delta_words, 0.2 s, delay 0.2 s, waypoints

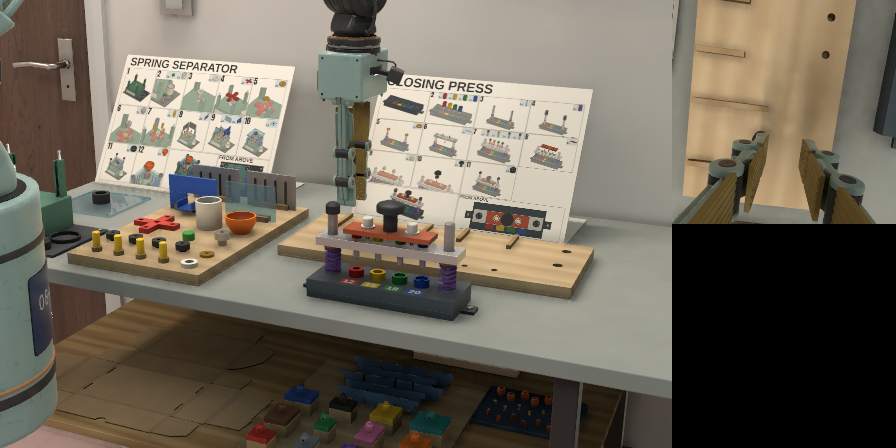R 30 464 1662, 0 100 -2, -41 -2 -91, 36. Base. Camera 579, 0 30 95, 100 0 0

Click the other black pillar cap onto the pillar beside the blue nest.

R right 5 down 39 away 31 tipaway 1 ccw 1 B500500499
